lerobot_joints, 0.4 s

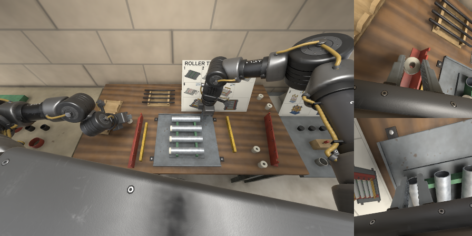R joints 94 5 -117 87 -63 5 72, 522 -63 90, 0 0 -100, -98 -18 0, 16. L joints 49 66 -74 141 -64 -62 -13, 422 338 111, 64 0 -77, 30 -92 25, 31. Torso joints 821. Base. Head 10 57. Camera 119 12 663, 53 10 -84, 18 -98 0
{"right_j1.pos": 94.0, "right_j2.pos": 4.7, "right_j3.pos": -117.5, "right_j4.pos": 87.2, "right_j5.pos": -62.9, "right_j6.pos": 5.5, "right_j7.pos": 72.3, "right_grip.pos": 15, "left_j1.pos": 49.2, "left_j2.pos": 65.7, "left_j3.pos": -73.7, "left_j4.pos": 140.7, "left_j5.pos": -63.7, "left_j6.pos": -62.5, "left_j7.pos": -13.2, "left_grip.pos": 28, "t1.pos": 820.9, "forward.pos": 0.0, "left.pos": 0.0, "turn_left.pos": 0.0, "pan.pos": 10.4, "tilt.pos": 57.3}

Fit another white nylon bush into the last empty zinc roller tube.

{"right_j1.pos": 89.7, "right_j2.pos": 3.8, "right_j3.pos": -119.3, "right_j4.pos": 83.3, "right_j5.pos": -60.6, "right_j6.pos": 2.8, "right_j7.pos": 70.3, "right_grip.pos": 15, "left_j1.pos": 59.0, "left_j2.pos": 63.7, "left_j3.pos": -74.5, "left_j4.pos": 140.4, "left_j5.pos": -69.6, "left_j6.pos": -47.3, "left_j7.pos": 8.6, "left_grip.pos": 0, "t1.pos": 820.0, "forward.pos": 0.1, "left.pos": 0.0, "turn_left.pos": 0.0, "pan.pos": 10.3, "tilt.pos": 57.2}
